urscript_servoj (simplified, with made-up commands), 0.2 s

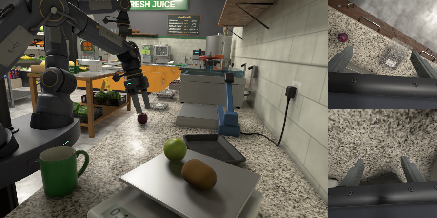R joints -49 57 8 72 -40 65 81, 440 192 122, 32 -5 -95, 14 99 0, 70. L joints 2 -14 -27 82 -24 98 -12, 234 493 332, 0 0 -100, -41 91 0, 110. Torso joints 528. Camera 674 -585 341, -18 95 -26, 98 20 4
right: servoj([-0.8586, 0.9949, 0.1469, 1.2649, -0.6919, 1.1320, 1.4128])
right: rq_move(92)
left: servoj([0.0418, -0.2356, -0.4775, 1.4330, -0.4152, 1.7189, -0.2037])
left: rq_move(0)
set_torso([0.528])

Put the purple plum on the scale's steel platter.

right: servoj([-0.9672, 1.0831, 0.1298, 1.1861, -0.7069, 1.1445, 1.4949])
